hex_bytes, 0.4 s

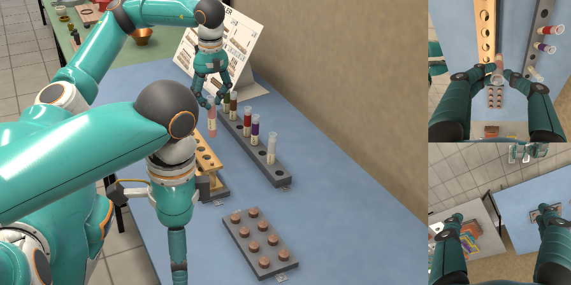R -57 512 446, 0 100 0, -11 0 99, 126, tips 0 -75 146, 12 74 147, -12 74 147. L -14 625 1057, 1 100 -1, 92 -1 39, 12, tips 0 14 145, 12 -13 146, -12 -16 146. Base. Camera 856, -1 58 81, 100 1 0

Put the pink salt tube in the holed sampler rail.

800800800800800800000800800800800800800800800800C596A8718800800800FFF800800800800800800800800800800800800
